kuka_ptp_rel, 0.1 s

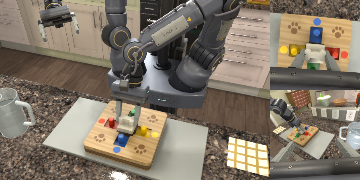R joints 41 -21 -19 122 51 85 68, 290 -318 256, 71 62 -34, 63 -77 -10, 110. L joints -23 32 16 103 -49 52 68, 463 13 90, 34 1 -94, 3 -100 0, 49. Torso joints 516. Camera 970 233 662, -73 -28 -63, -35 94 -1

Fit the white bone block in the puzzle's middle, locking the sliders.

L: PTP_REL {A1 -0.07, A2 0.39, A3 -0.31, A4 0.35, A5 -0.47, A6 -0.65, A7 0.55}
L: GRIP(38.6)
